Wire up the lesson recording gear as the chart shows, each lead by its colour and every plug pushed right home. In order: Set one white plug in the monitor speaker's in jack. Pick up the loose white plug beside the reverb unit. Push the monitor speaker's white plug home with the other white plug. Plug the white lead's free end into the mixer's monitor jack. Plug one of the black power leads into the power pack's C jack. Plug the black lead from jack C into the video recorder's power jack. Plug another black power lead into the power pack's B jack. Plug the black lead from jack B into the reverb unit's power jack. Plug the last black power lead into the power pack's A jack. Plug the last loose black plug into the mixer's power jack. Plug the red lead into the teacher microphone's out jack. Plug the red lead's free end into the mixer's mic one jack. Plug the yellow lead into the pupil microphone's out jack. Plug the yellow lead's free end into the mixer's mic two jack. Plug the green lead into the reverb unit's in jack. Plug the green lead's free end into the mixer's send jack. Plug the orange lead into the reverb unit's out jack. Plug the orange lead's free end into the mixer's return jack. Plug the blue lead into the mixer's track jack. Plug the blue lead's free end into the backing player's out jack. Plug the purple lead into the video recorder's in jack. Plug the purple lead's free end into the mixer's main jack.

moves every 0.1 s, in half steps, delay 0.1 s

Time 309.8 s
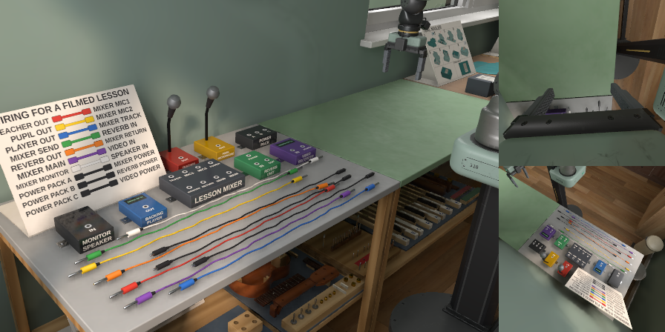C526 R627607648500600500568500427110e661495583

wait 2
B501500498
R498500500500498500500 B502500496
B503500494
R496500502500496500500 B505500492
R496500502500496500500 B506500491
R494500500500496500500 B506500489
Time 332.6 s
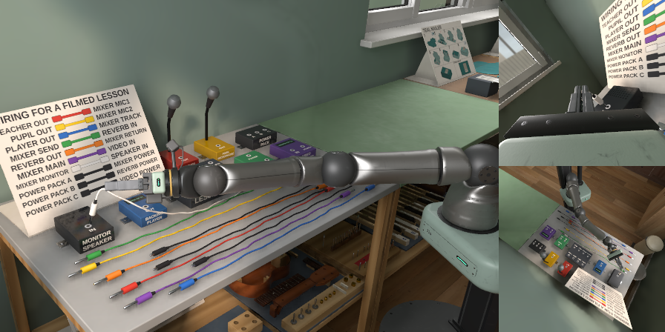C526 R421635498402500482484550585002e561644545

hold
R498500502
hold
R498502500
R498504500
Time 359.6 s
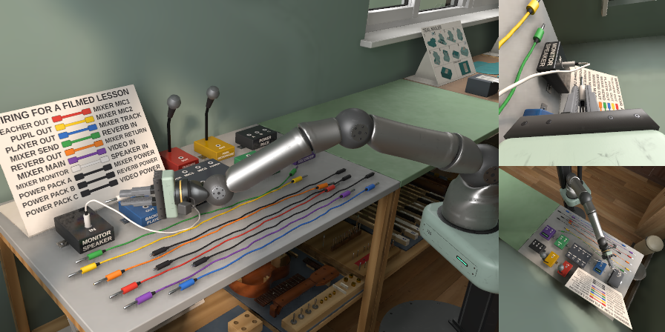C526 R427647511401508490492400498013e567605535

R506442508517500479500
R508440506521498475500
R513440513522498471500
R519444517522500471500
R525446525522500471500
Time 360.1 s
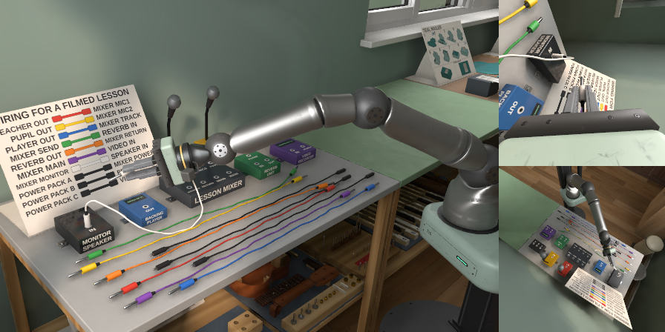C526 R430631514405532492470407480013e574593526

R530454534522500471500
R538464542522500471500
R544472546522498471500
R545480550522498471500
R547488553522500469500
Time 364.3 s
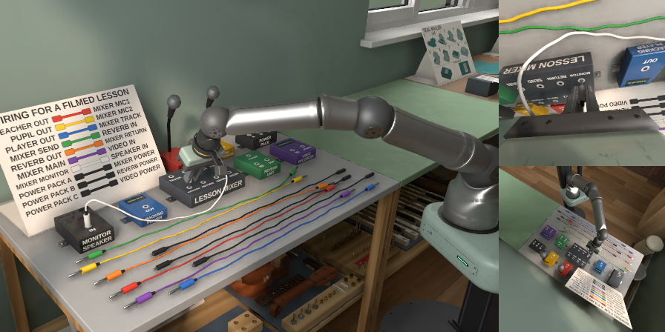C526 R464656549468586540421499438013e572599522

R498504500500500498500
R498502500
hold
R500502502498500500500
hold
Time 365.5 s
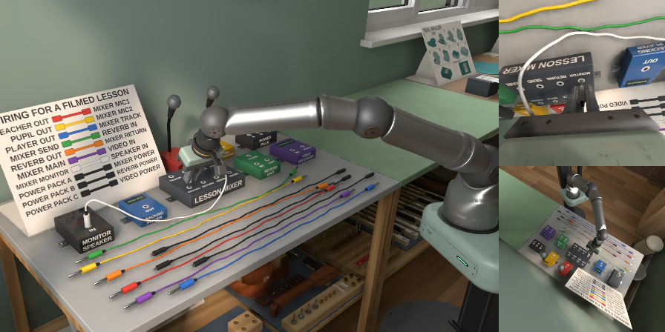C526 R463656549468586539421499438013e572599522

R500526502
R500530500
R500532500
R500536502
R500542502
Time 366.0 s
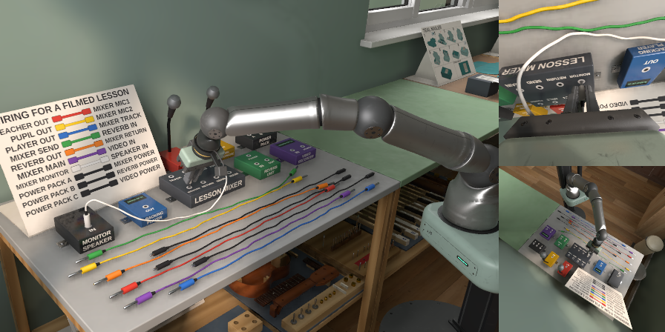C526 R463657549468586539422499438013e572599522

R500544500
R502536500
R502528498
R502530498
R502536498
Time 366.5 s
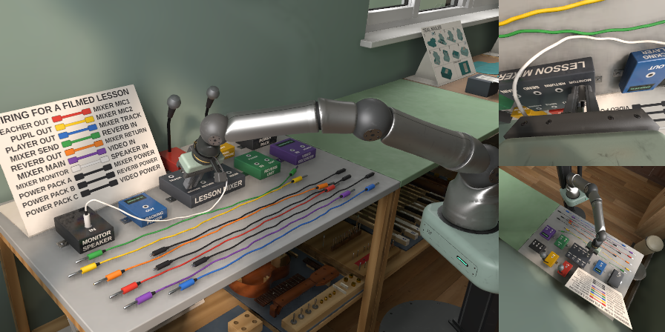C526 R463661550468586540422499438013e572600522

R502540498
R502542498
hold
R498504500500500500500
R500504500498500496500
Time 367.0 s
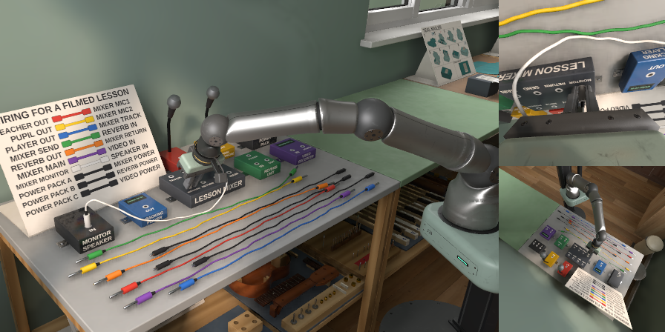C526 R463661550467585540422499438013e572599521

hold
hold
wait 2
R500500500500500500500
hold
hold
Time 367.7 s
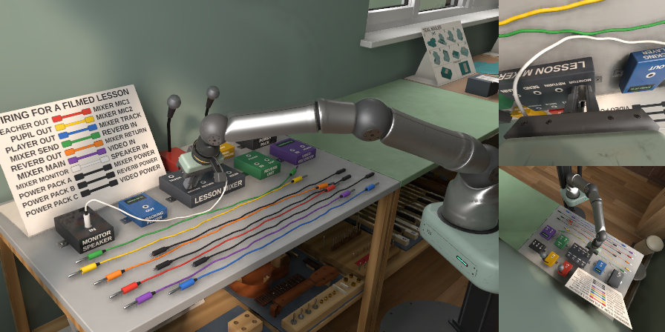C526 R463661550468586540422499438013e572600522

hold
R500500500500500500511
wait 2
R502496496
R506488492498502498500
R511472487
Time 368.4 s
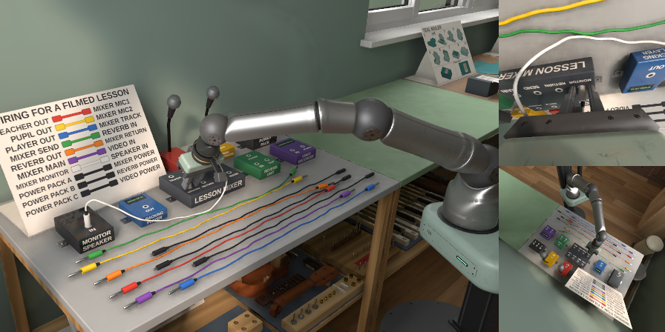C526 R464660549468586540421500438024e572599522

R515454485
R515446483
R511454487
R504472492
R502488496
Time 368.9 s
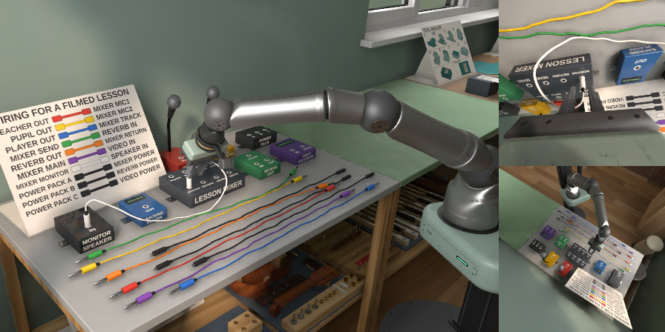C526 R467648545469587539421500439024e575593520

hold
hold
hold
R500494500
R500486500498500500500
R500474500496502500500
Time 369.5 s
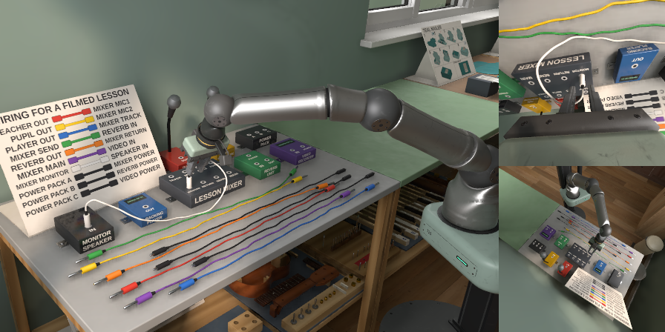C526 R467647545469587539421500439024e575593521

R500466498492508502500
R500460494484514501500
R503460490478518501500
R503462484474520503500
R505464474472522503500
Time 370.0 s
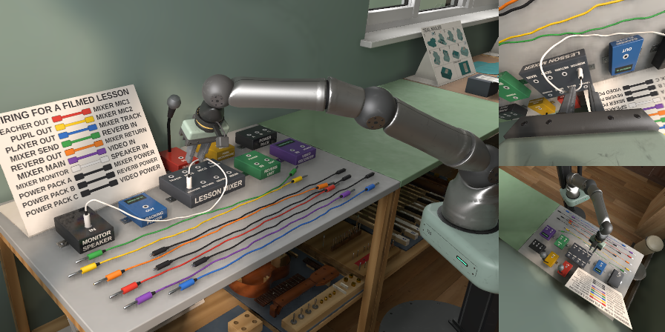C526 R467637543472591530415491449024e573594527

R508472468472522503500
R510480462472522503500
R510484456472522503500
R504492454472522503500
R501496452472524503500
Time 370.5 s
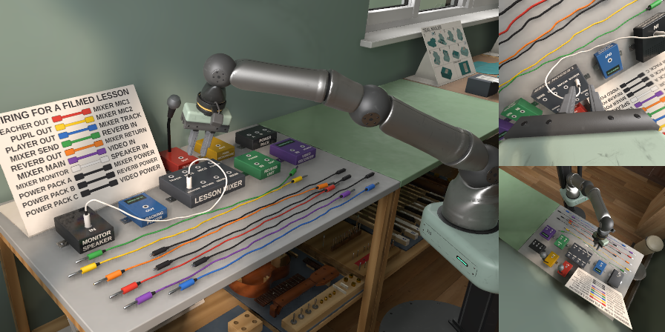C526 R470630533474596510406478472024e573594530

R499498450472524503500
R495500450472522503500
R491502449470522502500
R489506451470522502500
R487504451472522503500
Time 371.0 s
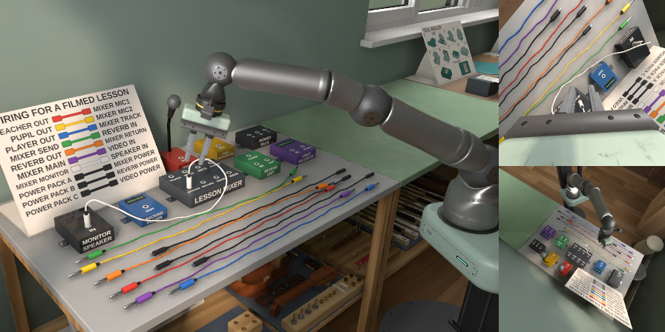C526 R468630519472596490404472501024e573594530

R483506449472522503500
R478512453472522503500
R482516455472522503500
R484522457472522503500
R488524459472522505500
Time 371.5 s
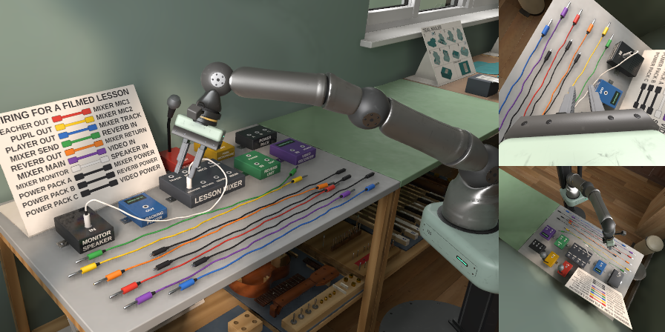C526 R464633506466590471408475529024e573594529

R492528466472522505500
R496530470472522503500
R495534474472524503500
R495536480474524503500
R495538484474522503500
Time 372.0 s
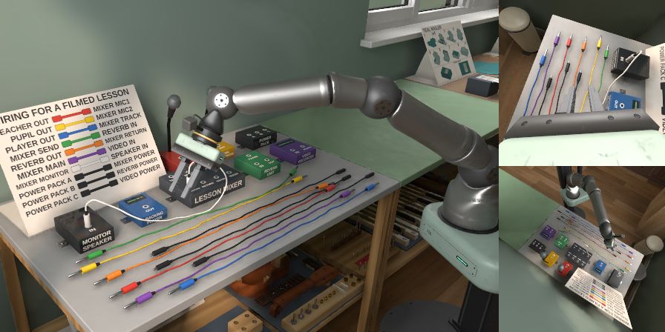C526 R462642497456579457418484554024e578586528

R495540488472522505500
R496540494472522503500
R498540498476520503500
R498540498482514503500
R500540498490508501500
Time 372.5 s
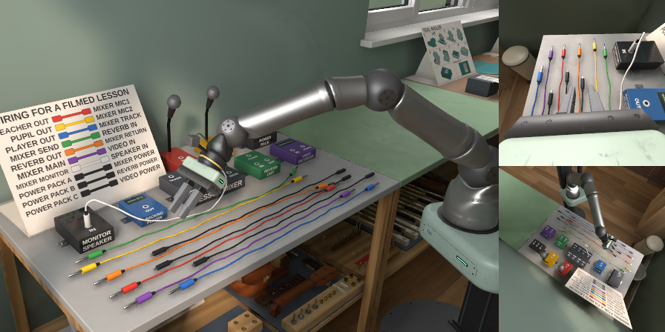C526 R461653495445566449430497572024e578585533

R498540500494504500500
R500530500498502500500
R500520500
hold
R500502502
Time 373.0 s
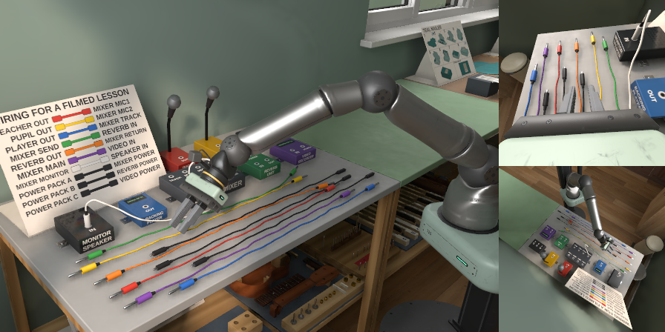C526 R461661495443564448433500574024e576587534

hold
hold
hold
R490502491
R479506483
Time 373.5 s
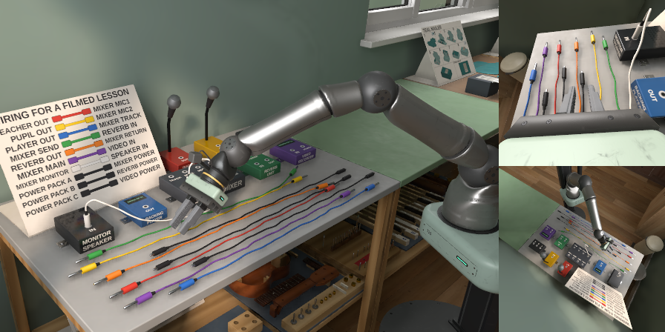C526 R460661494443564448433500574024e576588534

R471514474
R468518470500502500500
R469522474
R477524479500500500492
R487522489
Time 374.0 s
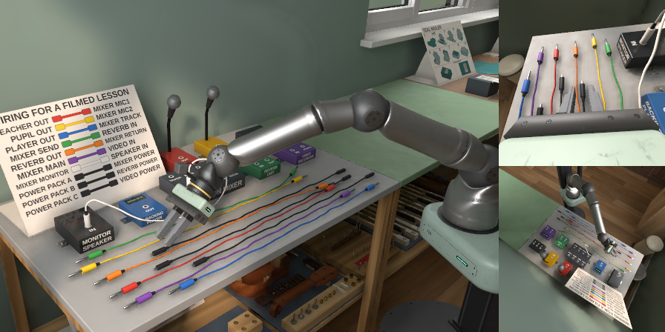C526 R452666488443565449433500574015e571599528

R494516496
R496508502
R494504504
R496504504
R498508504
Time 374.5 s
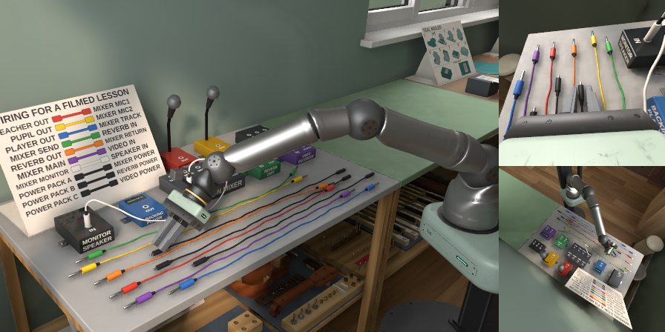C526 R451669487443564449433500574016e569602528

R498508504
R498510502
hold
hold
hold
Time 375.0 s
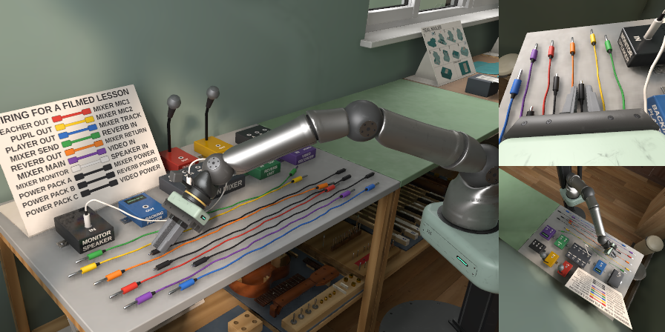C526 R451670488443564448433500574016e569603529

R500506500500500500484
hold
hold
hold
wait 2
R500488500
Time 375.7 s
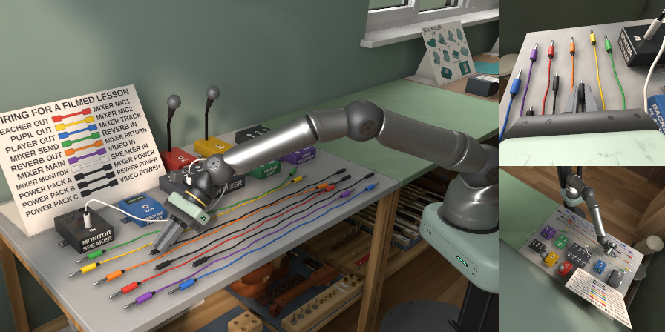C526 R451670488443564448433500574011e569603529

R500470500504500498500
R500438502508496498500
R502418502512492497500
R506406508518490495500
R509404517520488493500
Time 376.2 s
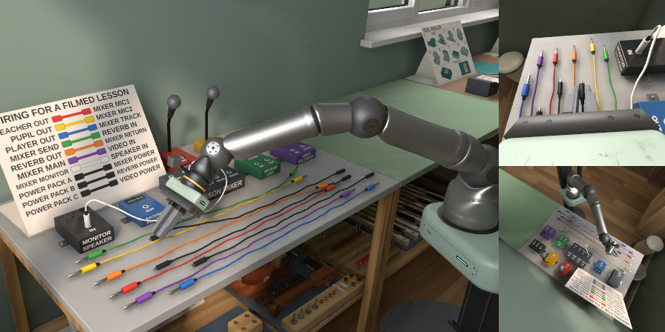C526 R451656489446569451430496571011e571599526

R515406529520488493500
R518414541522488493500
R525424555522488495500
R530438570520488495500
R534450584520488493500
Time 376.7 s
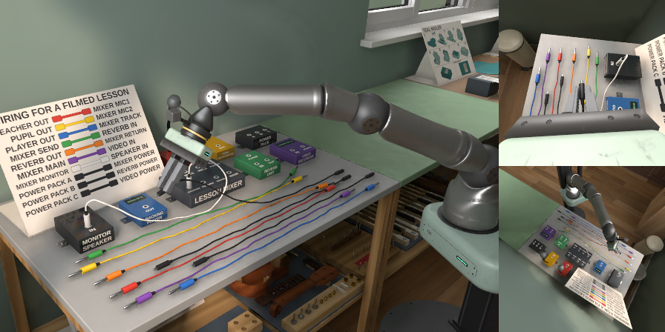C526 R456632500455580461422486561011e572595530

R537468592520488493500
R539482594520488493500
R543490596522488493500
R541500600522488493500
R543500600522488493500
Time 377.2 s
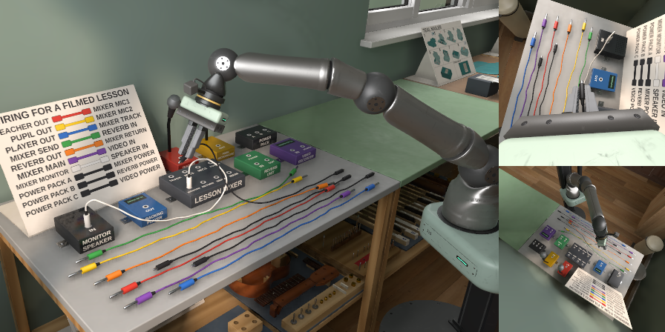C526 R466625526464589474415479548011e578584537

R541502600522488493500
R541502600522488493500e517476513
R541502600520490493500
R541502598520488493500
R541500600522488493500
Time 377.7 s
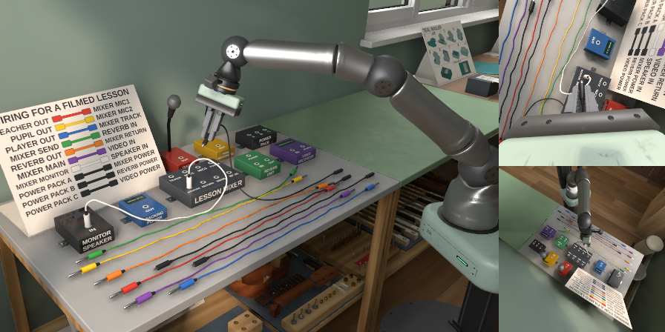C526 R477626554471595489409476534011e583577542

R539502600522488493500
R539502600522488495500
R541502600522490495500
R541498598522490493500
R541500600522488493500
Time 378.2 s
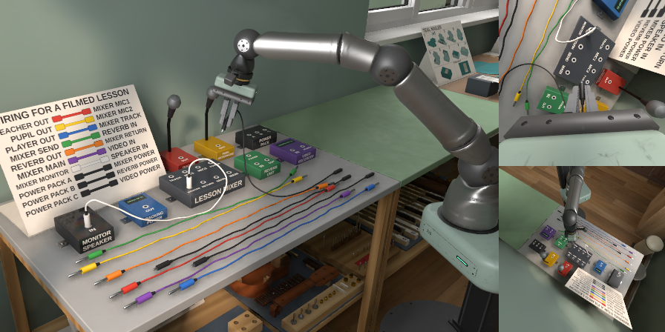C526 R488626582476597506405475518011e587572547

R541500602520488493500
R539498600520488493500
R539500600522488493500
R539500600522488495500
R541500600522490495500
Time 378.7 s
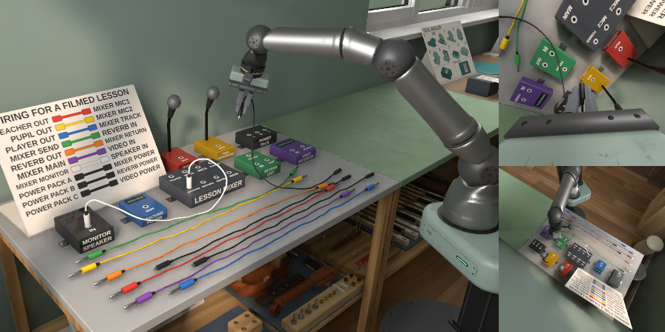C526 R499626610480595523402479501011e590570553

R539498600522490493500
R539496600522488493500
R539500602520488495500
R541500600520488495500
R539504598522488495500
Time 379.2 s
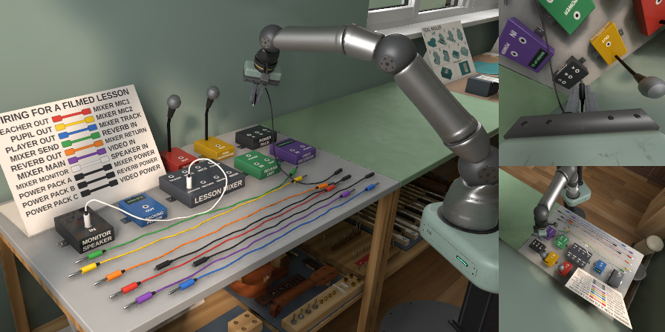C526 R510626638482590540402486487011e592569560

R535520590522488495500
R530538580522488493500
R521560559522490493500
R512580539520490495500
R505590518518490495500
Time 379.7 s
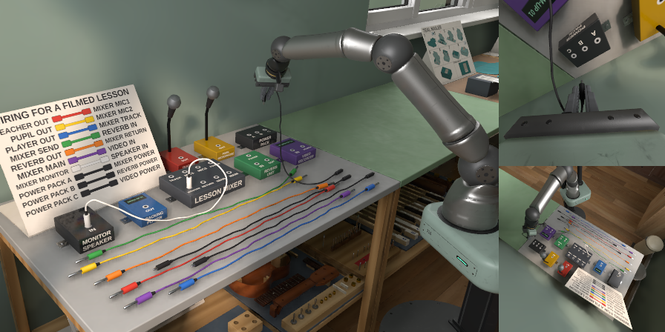C526 R518636659481581555404495474011e590572563

R502586506514492497500
R502568500508496498500
R500544500
R500520500
R500506500
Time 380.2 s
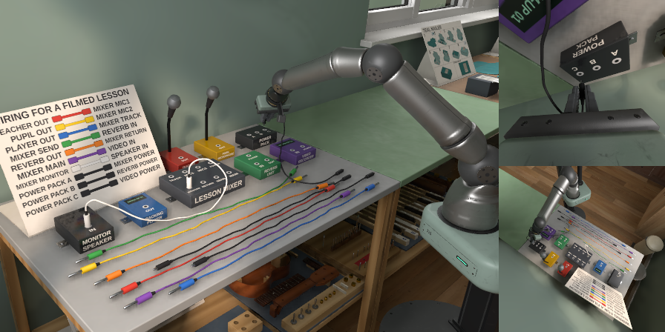C526 R518654661480577561405500469011e585577561

hold
hold
hold
hold
hold
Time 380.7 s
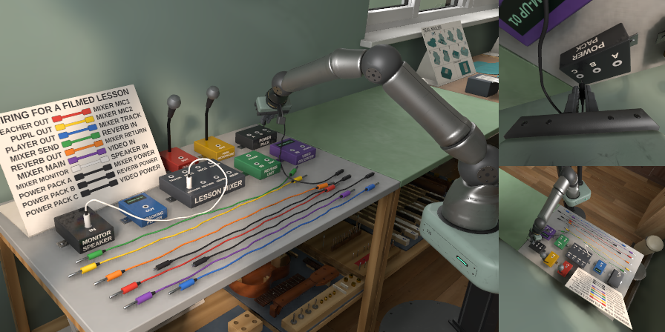C526 R518654661480577561405500469011e585577562

hold
R502504498
R504508498
R504510500
R502512500
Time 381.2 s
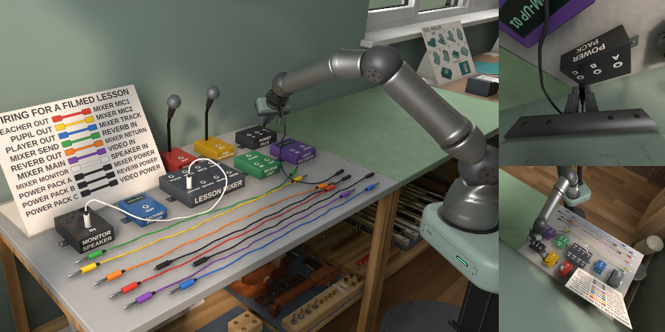C526 R518656661480577561405500469011e585577561

R502512500
R500512500
R500514500
R500516500
R500520500
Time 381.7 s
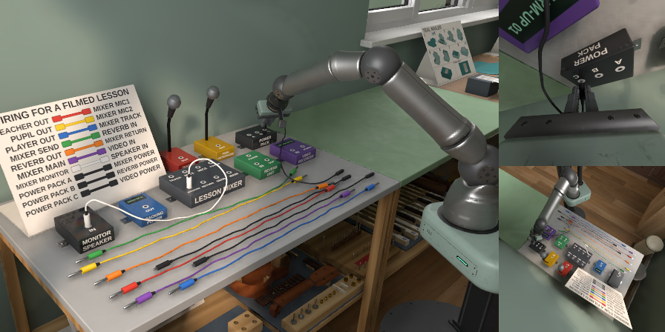C526 R519658661480576562405499469011e585578561

R500522500
R500526500
R500526500
R500528500
R500532500
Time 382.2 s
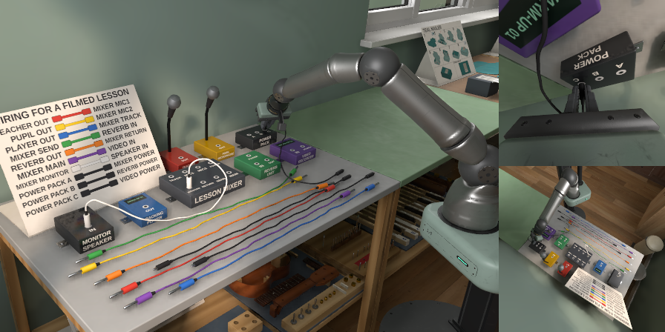C526 R519659661479575563405499469011e584578561

R500538500
R498502502498500500500
R500500500496500498500
hold
hold
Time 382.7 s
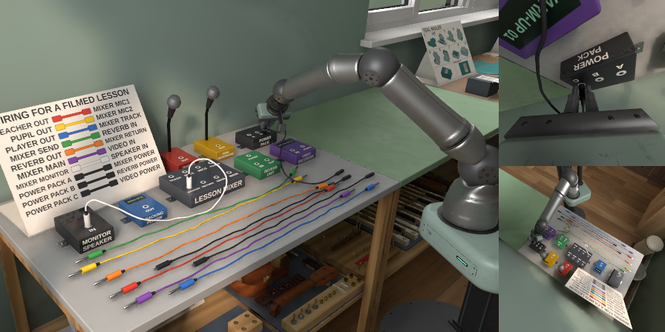C526 R519659661479576562405499469011e584578561

hold
R500500500
R500500500498500498513
hold
R502500500
hold
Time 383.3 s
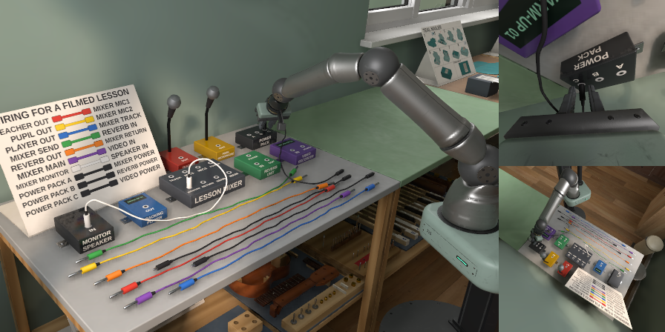C526 R519659661480576561405500469024e584578561

R500498498
R502492494
R505482486
R507466478
R507454472
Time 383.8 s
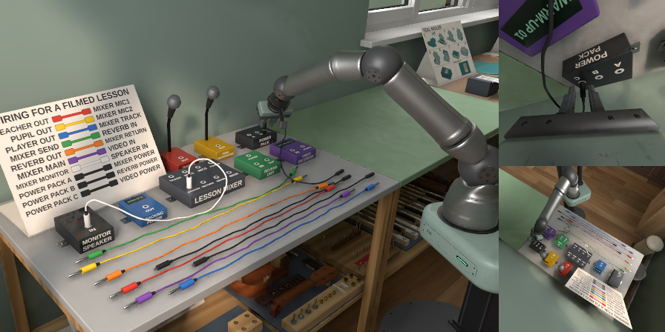C526 R520655658480576561405500469024e586575559

R507454476
R505464482
R502478492
R500492496
hold
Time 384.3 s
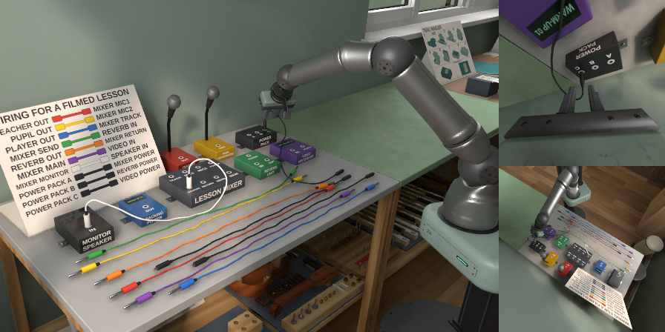C526 R521647654480576561405500469024e590570555

hold
R500492500
R500482500498498498500
R502468500498494494500
R504458498497490490500
R504450492495484482500
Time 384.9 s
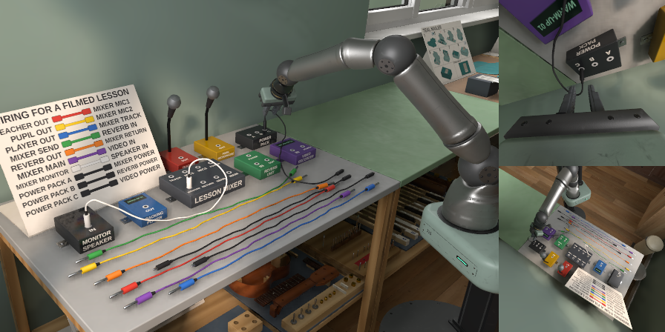C526 R521642654481578560406503466024e593568556

R509452486493480476500
R515458477491478474500
R522464469491476474500
R526474463493476474500
R530484458493476474500
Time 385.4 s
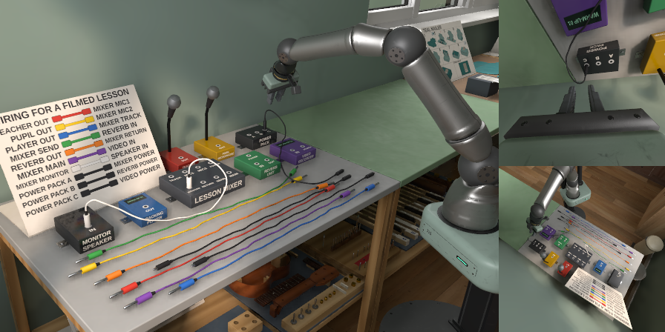C526 R525630648488585552418520447024e599563558

R530494454491476472500
R533498452491478472500
R533502452491478472500
R533500452491476474500
R535502452491476474500
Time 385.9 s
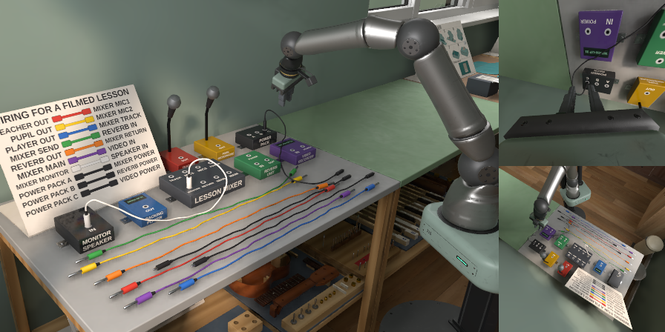C526 R534629635500590544439535429024e605558555

R535500452491478472500
R533500452491478472500
R534500454491478472500
R534500454493476472500
R532502454493476474500
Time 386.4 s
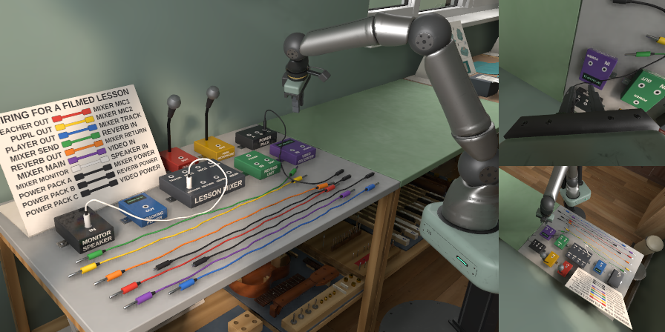C526 R544629622515591539467542415024e610555551

R535500452491478474500
R534498454491478472500
R534500454491476472500
R532502454491476472500
R532506456491478472500
